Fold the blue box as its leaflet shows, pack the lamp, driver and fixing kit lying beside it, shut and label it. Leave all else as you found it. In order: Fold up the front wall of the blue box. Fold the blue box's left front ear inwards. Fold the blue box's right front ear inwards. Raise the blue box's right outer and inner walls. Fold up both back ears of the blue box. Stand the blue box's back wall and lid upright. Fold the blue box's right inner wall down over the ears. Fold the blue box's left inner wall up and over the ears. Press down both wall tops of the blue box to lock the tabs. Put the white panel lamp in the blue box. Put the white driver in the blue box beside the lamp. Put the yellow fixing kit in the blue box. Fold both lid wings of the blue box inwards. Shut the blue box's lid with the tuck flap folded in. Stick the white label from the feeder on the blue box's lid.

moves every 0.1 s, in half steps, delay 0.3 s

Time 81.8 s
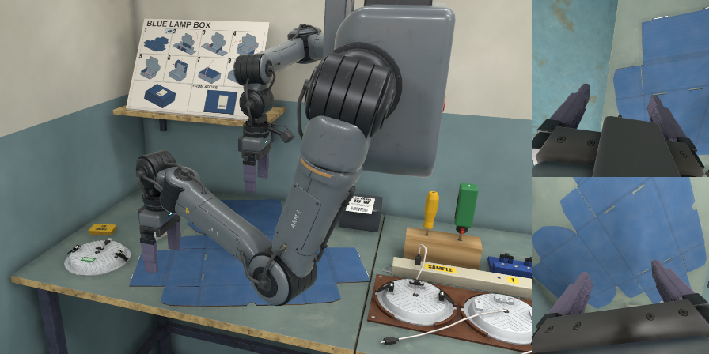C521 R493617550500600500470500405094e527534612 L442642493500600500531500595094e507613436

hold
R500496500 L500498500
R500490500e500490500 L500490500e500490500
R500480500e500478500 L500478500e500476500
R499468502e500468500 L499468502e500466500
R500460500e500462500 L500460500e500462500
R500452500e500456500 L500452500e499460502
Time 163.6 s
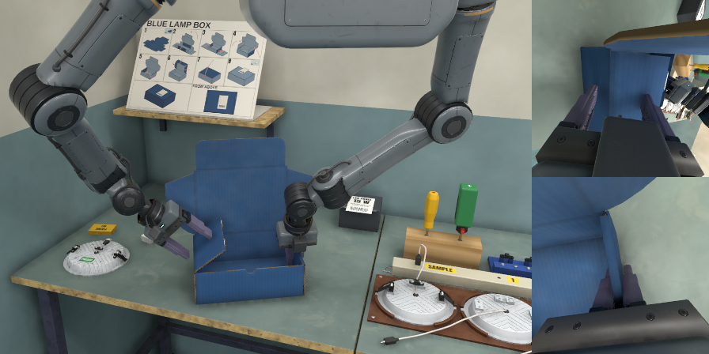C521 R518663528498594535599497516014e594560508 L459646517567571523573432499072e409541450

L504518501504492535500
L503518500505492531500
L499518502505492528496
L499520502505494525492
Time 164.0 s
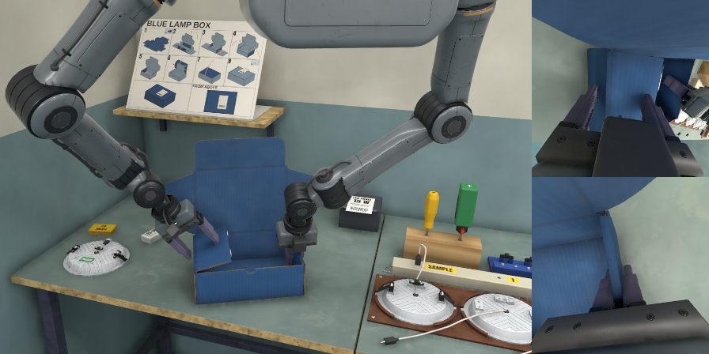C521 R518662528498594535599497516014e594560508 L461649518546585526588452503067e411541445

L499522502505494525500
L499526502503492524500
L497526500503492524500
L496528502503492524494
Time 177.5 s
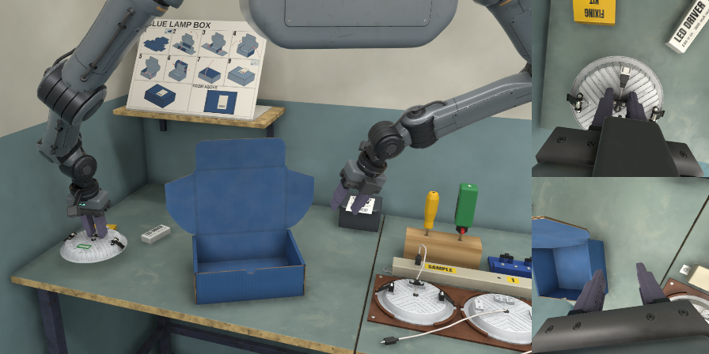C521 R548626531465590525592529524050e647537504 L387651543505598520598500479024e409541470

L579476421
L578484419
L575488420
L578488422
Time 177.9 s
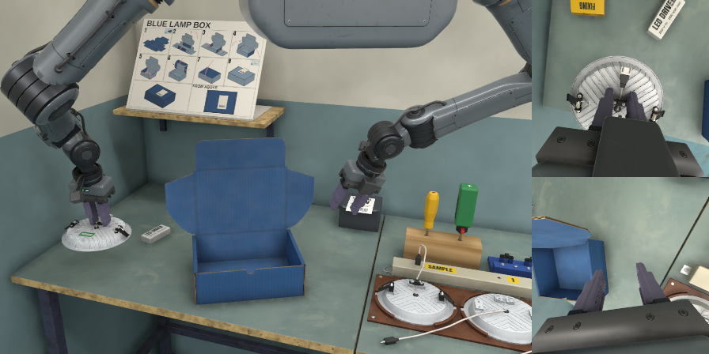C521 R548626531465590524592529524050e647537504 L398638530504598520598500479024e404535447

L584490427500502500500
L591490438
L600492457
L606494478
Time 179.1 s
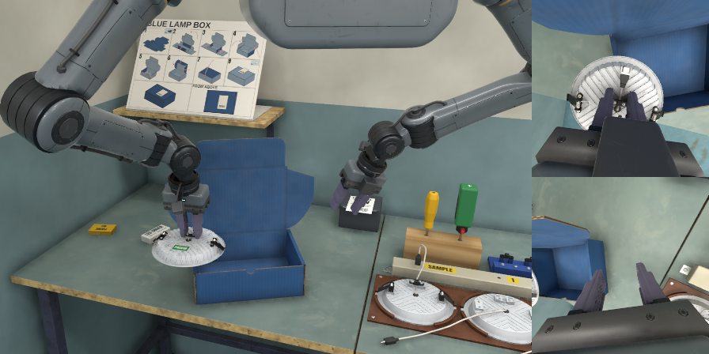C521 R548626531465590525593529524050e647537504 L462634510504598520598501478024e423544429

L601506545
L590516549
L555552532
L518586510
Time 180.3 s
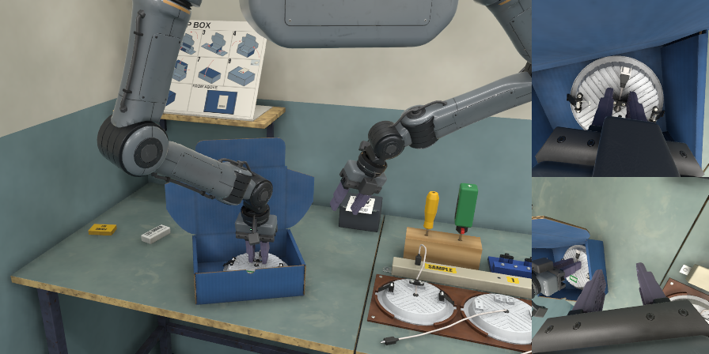C521 R548626531465590525592529524050e647536504 L495662524505598520597500478024e442560454

hold
L500502497500500500512
L500498497
L501472496
L501442493
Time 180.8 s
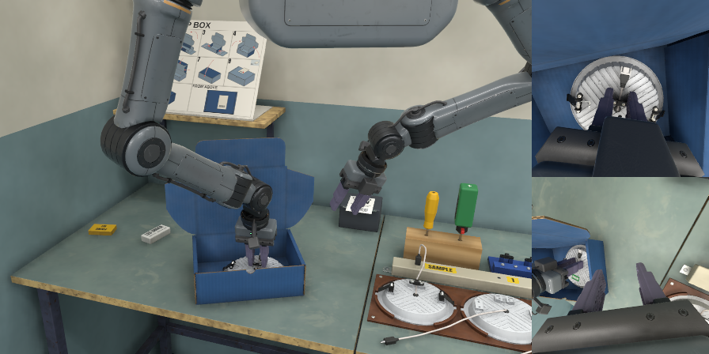C521 R548626531465590525592529524050e647536504 L495663524505598520597500478024e443560454

L499420489
L500410484
L502418486
L494436482
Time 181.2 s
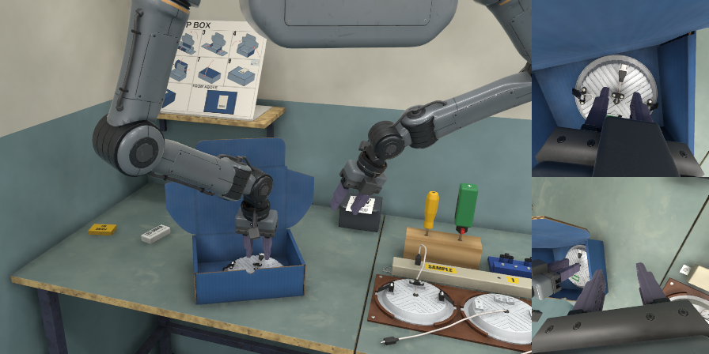C521 R548626531465590525592529524050e647536504 L495651522505598520597500478036e439558450

L459464462496500502500
L422486437490500502500
L401496425489498504500e464458426
L401498425490498502500e460452433
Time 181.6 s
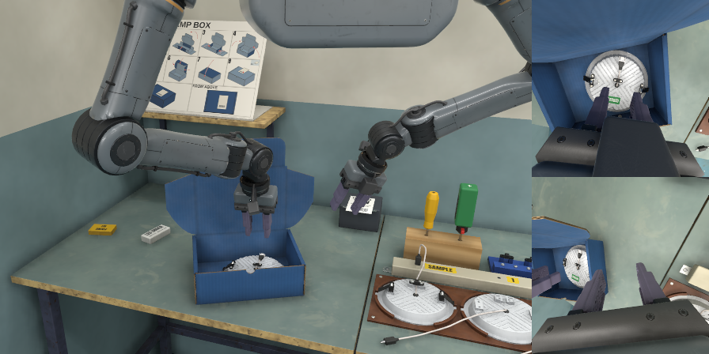C521 R548626531465590525592529524050e647536504 L492637517504598519597500478036e433554442

L401496428490500502500
L403496426489500504500
L404496427489498504500
L404496427490498502500
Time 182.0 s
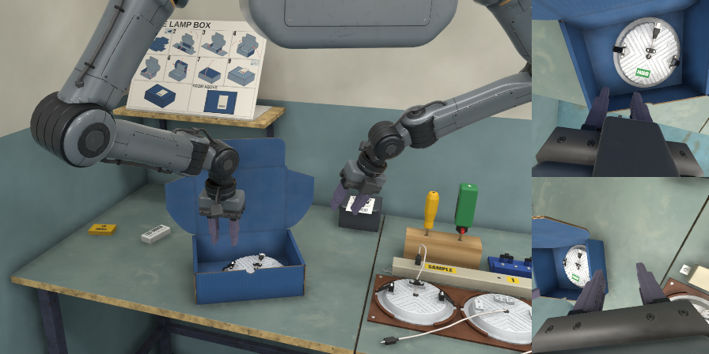C521 R548626531465590525592529524050e647536504 L470636501503599512598500478036e425544426

L403496426490500502500
L403496426489500504500
L403496429489500504500
L404496427490498502500e447426497
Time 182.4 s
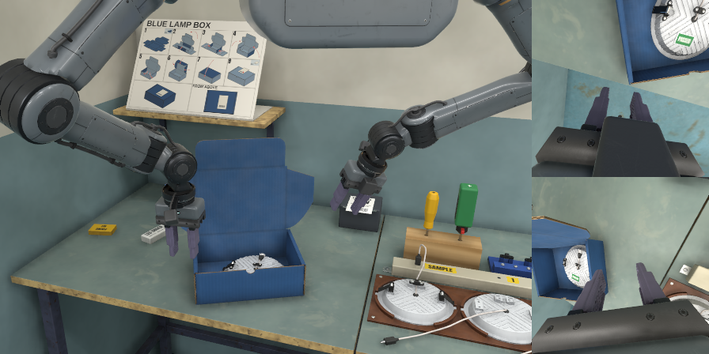C521 R548626531465590524592529524050e647536504 L449635484501600504598500479036e415531417

L403496426490498502500e453428499
L410496433490500502500
L448498460
L482500487
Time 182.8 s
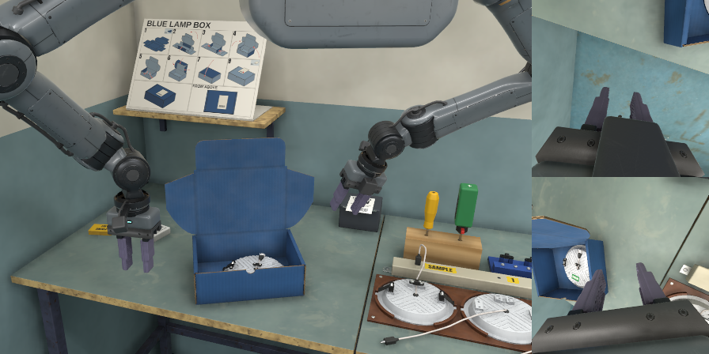C521 R548626531465590525592529524050e647537504 L427634468499600496598500480036e405515415

hold
L502500501499500502500
hold
hold
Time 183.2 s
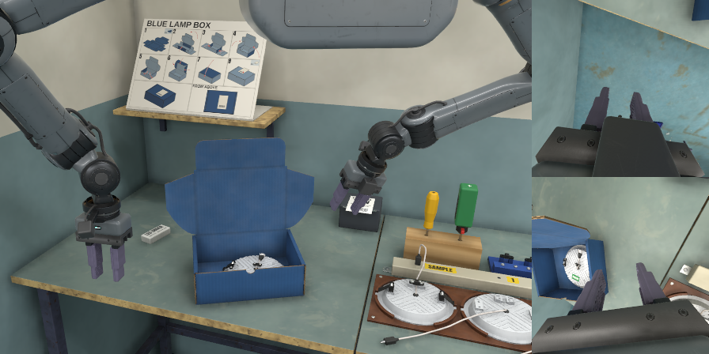C521 R548626531465590525592529524050e647537504 L420634462499600494598500480036e402510415

L501500498 B500501499
B501503491
B502506476
B503510459
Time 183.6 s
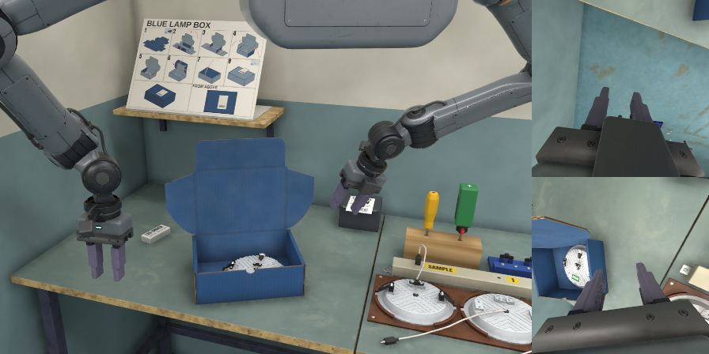C521 R548626531465590525593529524050e647537503 L420634462498600493598500480036e402510416

B504513446
B506515438
B506516434
B506516436
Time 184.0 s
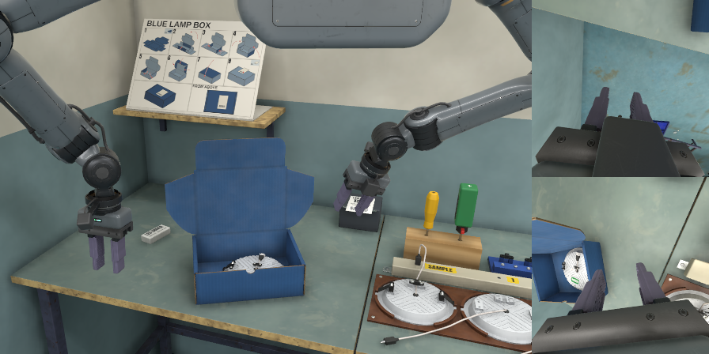C521 R552626529468590528595529514050e647537490 L417634475497600493595500469036e393510431

B505514443
B504511455
B502507470
B501503487
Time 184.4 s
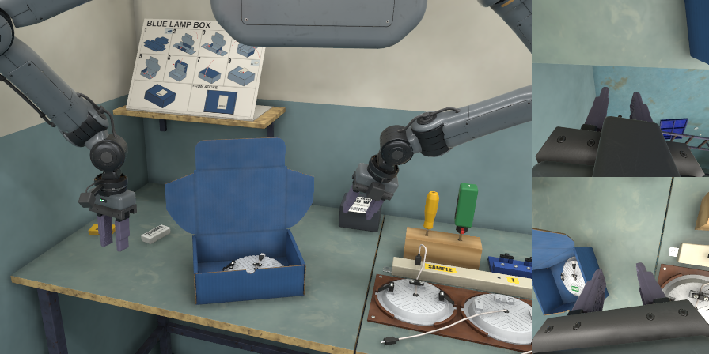C521 R557626525474590534595529495050e643537469 L414634498496600494587500451036e383510459

hold
hold
hold
hold
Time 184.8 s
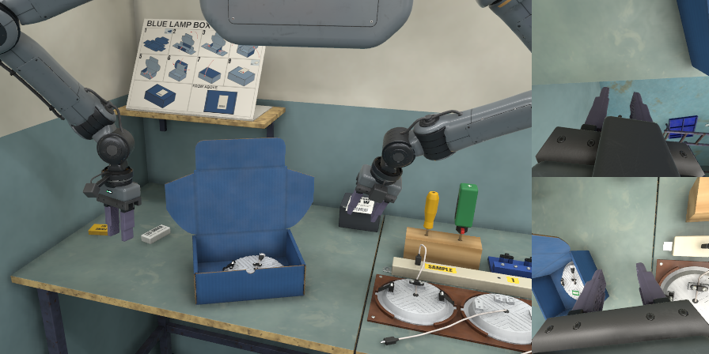C521 R558626524476590535595529490050e641537463 L414634505496600494584500446036e381510468

hold
L500500503500500500525
L502502513
L502510552497500500500
L502518592496500502500
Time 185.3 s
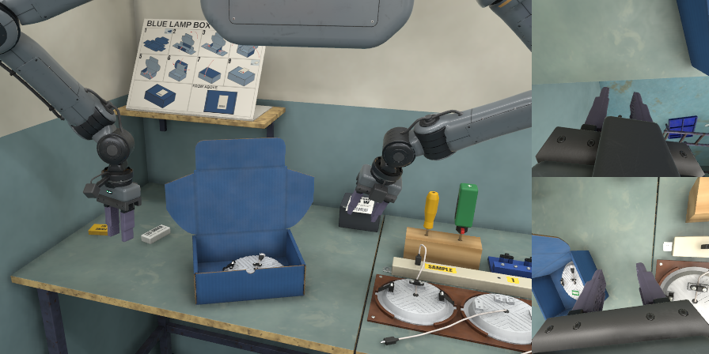C521 R558626524476590535595529490050e641537463 L414634505496600494584500446036e381510467

L502520613495500503500
L502520613495500503500
L504520612495500503500
L504522612495500503500
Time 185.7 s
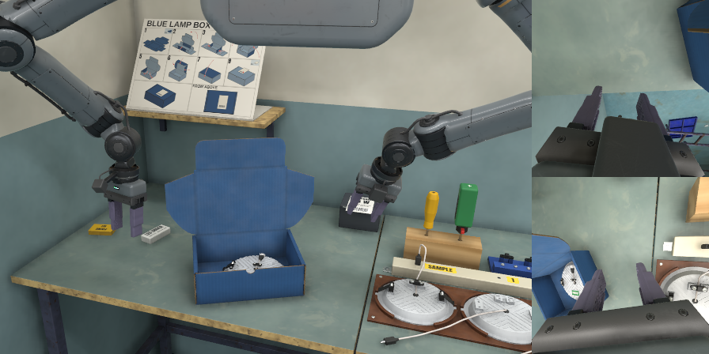C521 R558626524476590535595529490050e641537463 L415637522495599491584500446061e385522477

L504524612496500505500
L506526612496500505500
L510534607
L514546602497500503500
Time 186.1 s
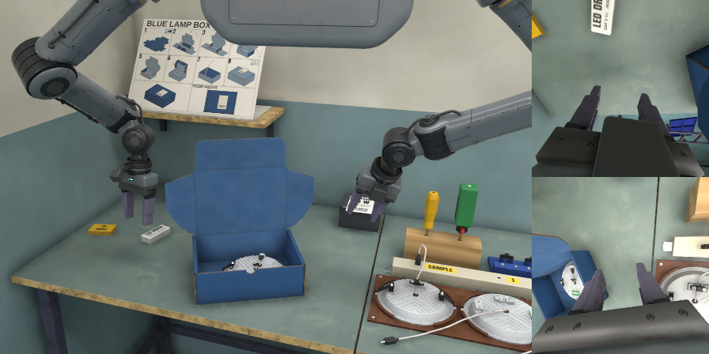C521 R558626524476590536595529490050e641537463 L415642546492599488584500446061e395537495

L516566580
L515576558
L506552527
L498516509
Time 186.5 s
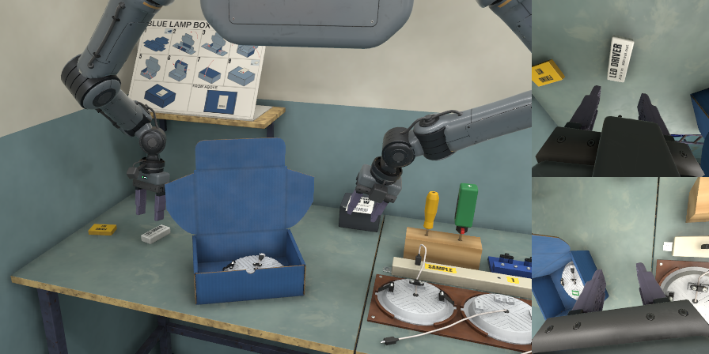C521 R558626524476590536595529490050e641537463 L418653568491598485584500446061e411545515

L494502500
hold
L501504498
L498520496
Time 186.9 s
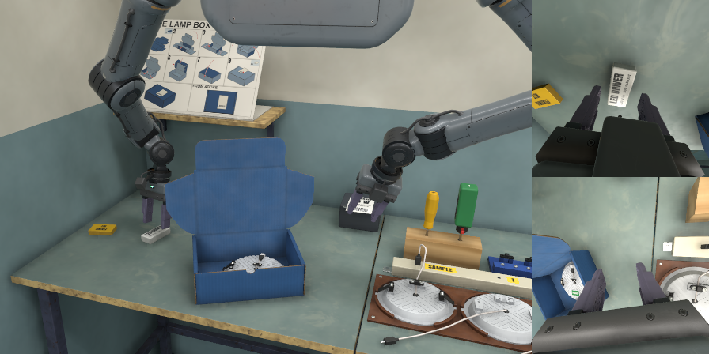C521 R558626524476590535595529490050e641537463 L419659571490598485584500446061e417546521

L498538496500498500496
L500540497
L501530498
L498516499
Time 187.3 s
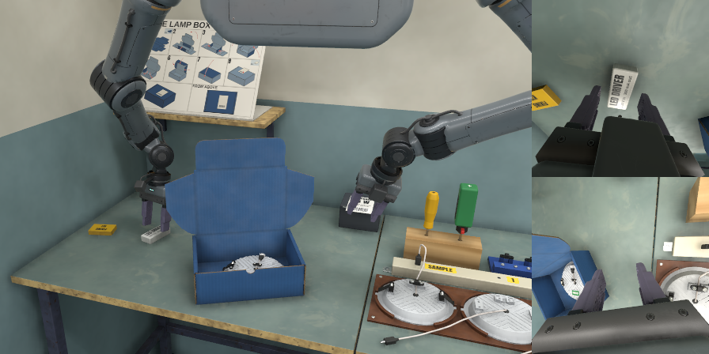C521 R558626524476590535595529490050e641537463 L419664571491598485585500447061e420547522

hold
hold
L500500500500498500496
hold
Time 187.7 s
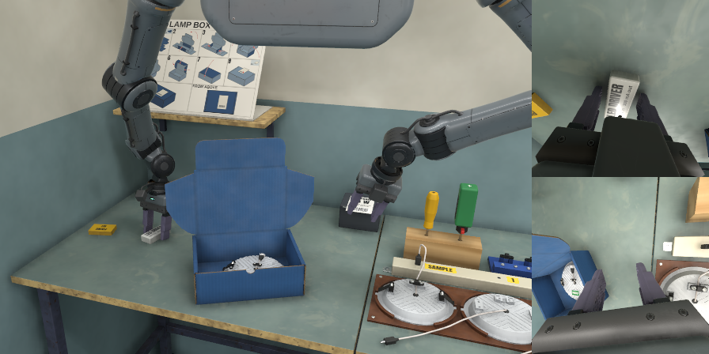C521 R558626524476590535595529490050e641537463 L419668571491598485585500447057e423548524

L500498500500500500496
hold
L500500500500500500496
hold
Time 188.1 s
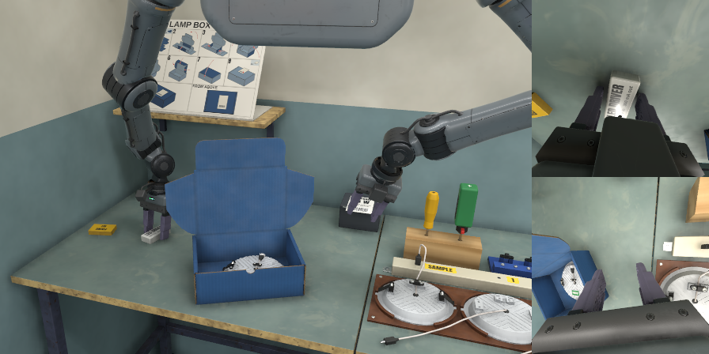C521 R558626524476590535595529490050e641537463 L419668571491598485585500447049e423548524

L502500501500500500496
L500500500
L500500500500500500496
hold
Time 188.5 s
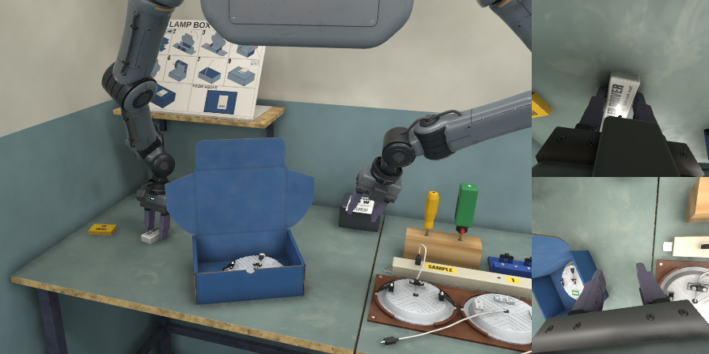C521 R558626524476590535595529490050e641537463 L419668571491598485585500447041e423548524

L500500500500500500496
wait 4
L500490500
L500478500
L500456503
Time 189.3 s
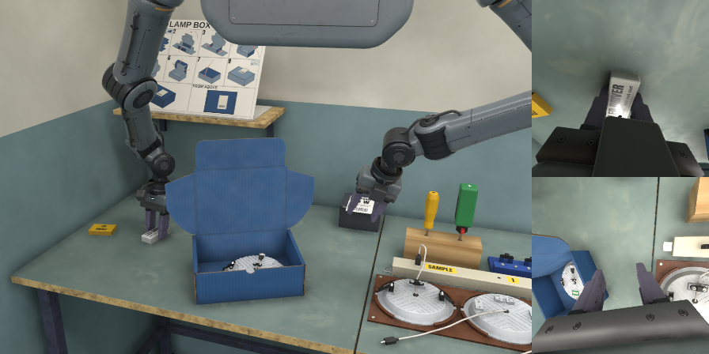C521 R558626524476590535595529490050e641537463 L419668571491598485585500447038e423548524

L500438500
L493434481
L487438457
L483442443
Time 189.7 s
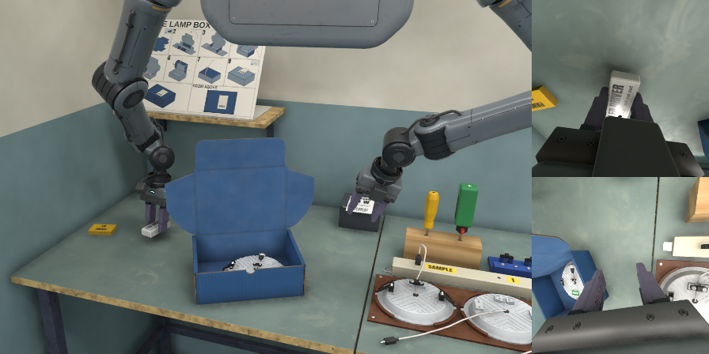C521 R558626524476590535595529490050e641537463 L419659571490598485585501447038e416546519

L483446446
L491466468
hold
hold
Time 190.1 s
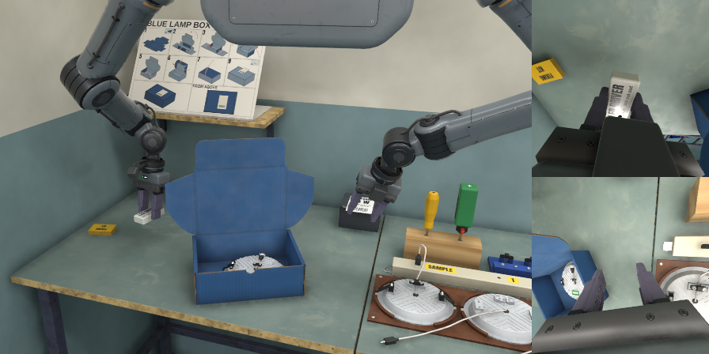C521 R558626524476590535595529490050e641537463 L416645560490598486585501447038e404542507

L500500500
B501500502
B505499511
B513498526
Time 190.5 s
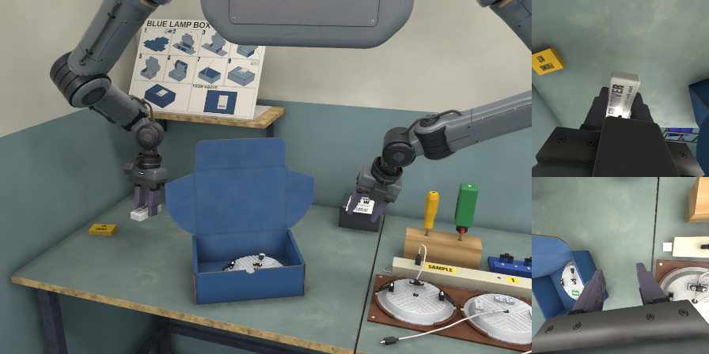C521 R558626524476590535595529490050e641537463 L416644559490598485585500447038e403542506

B519497537
B518497535
B510498521
hold
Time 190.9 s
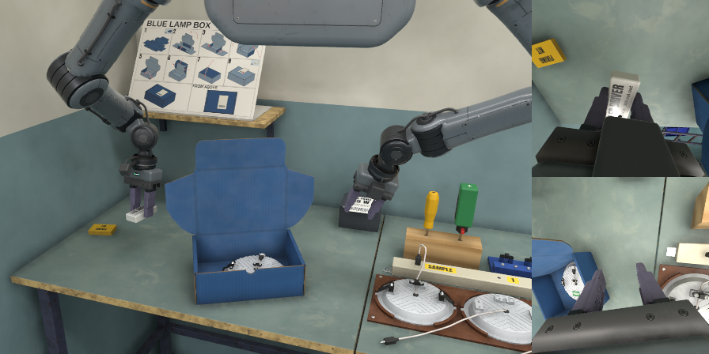C521 R556626531474590534596529496050e643537476 L411644557492598484588500453038e402542503

hold
hold
hold
hold
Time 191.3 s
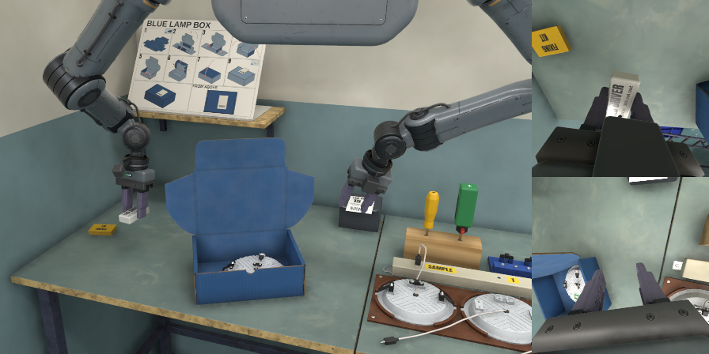C521 R554626535472590533596529500050e643537483 L409644555492598484590500457038e402542501

L505490454506492500500
L509480407510486501500
L509478383513484501500
L512478391514482499500
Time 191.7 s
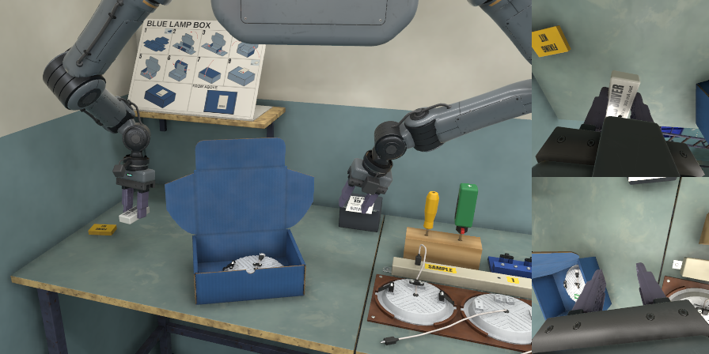C521 R555626535472590533596529500050e643537483 L410643552492599486591501459038e400541497

L514476396513482501500
L518478394513482501500
L534480400514480499500
L556482414516476500500
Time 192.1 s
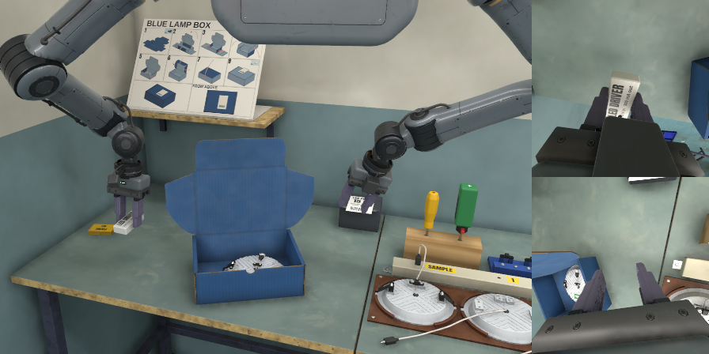C521 R554626535472590533596529500050e643537483 L412638527493600494596505472038e390528473

L581484440516474500500
L598490469516474500500
L606496497514474499500
L609498512514476499500
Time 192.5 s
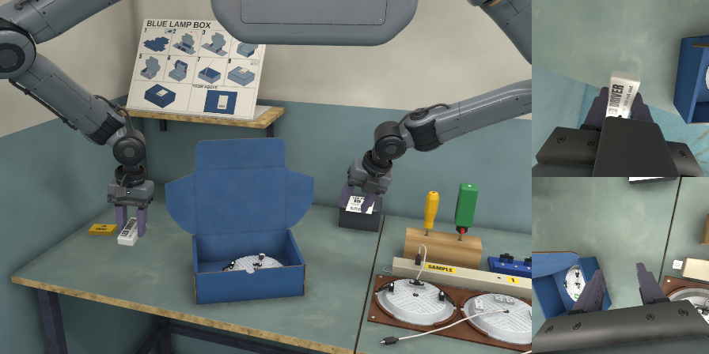C521 R554626535472590533596529500050e643537483 L424634509493600505599508489038e390518455

L608500522511478499500
L608502528510482501500
L603508539507486501500
L588516545
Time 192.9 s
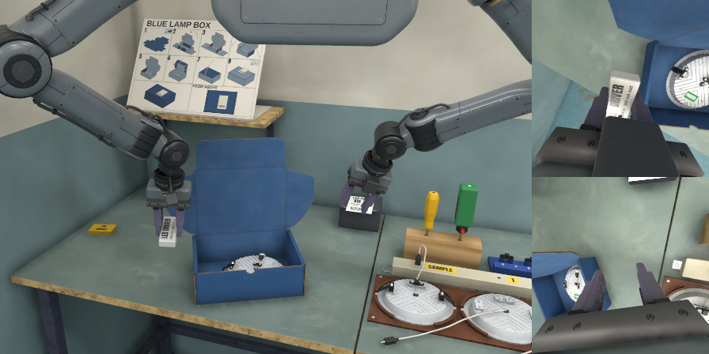C521 R554626535472590533596529500050e643537483 L448634511492599513599507508038e401529449

L552538537501496498500
L514560523501498498500
L497570513
L497572513
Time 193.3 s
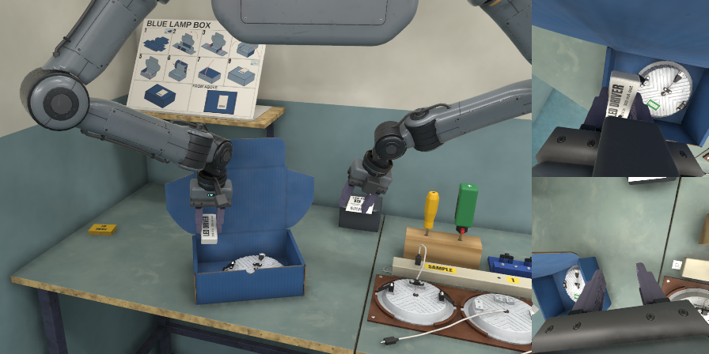C521 R555626535472590533596529500050e643537483 L467638520490598516599507515038e412544458

L498576509e531526516
L497578503
L496564505
L499546507
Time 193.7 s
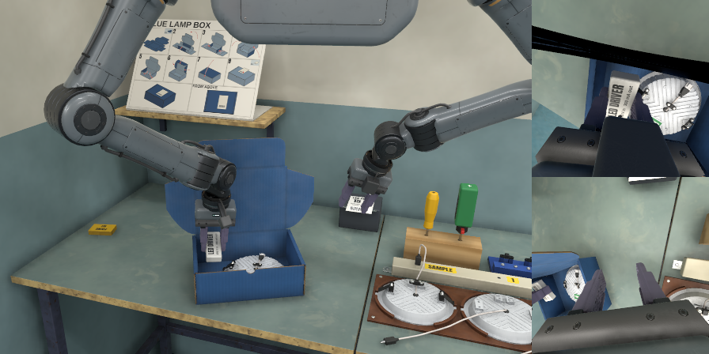C521 R554626535472590533596529500050e643537483 L467655522491598516599507515038e420550460

L499526510
L496518507
L496516507
L495514506503498505500
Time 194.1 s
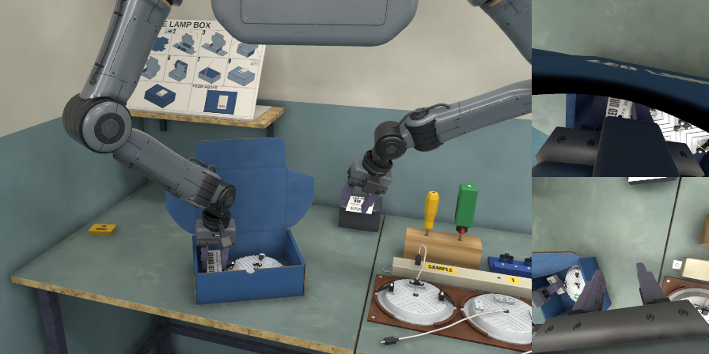C521 R554626535472590533596529500050e643537483 L466664523492599515599505515038e425553462

L495514506
hold
L495514506503498505510
hold
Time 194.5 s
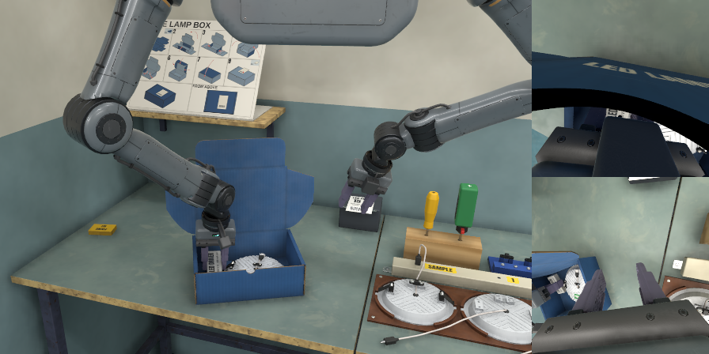C521 R554627535472590533596529500050e643537483 L467665523493599515599505514038e425553462

hold
hold
hold
hold
L499508504
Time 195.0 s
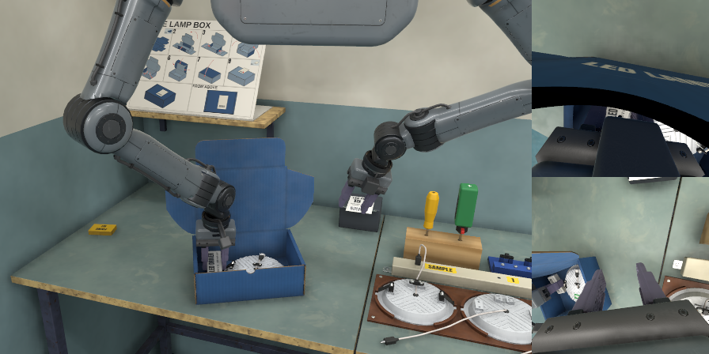C521 R554627535472590533596529500050e643537483 L466665523492598515599506515047e425553462

L500484503
L501454498
L501422490
L499404483
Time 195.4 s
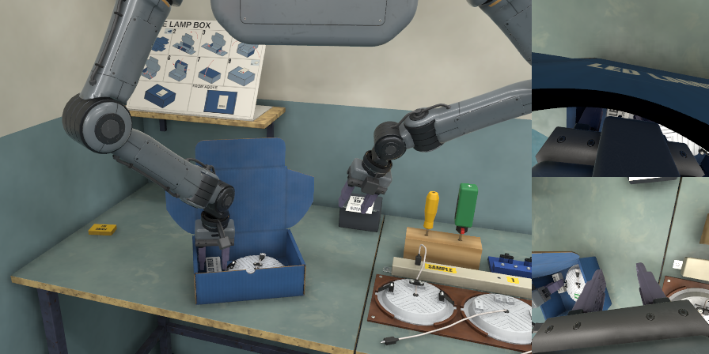C521 R554627535472590533596529500050e643537483 L466663524492598516599506515048e424553462

L500402484e450464491
L496412486500496500503e451464495
L462446483501476498500
L426478475501452498506
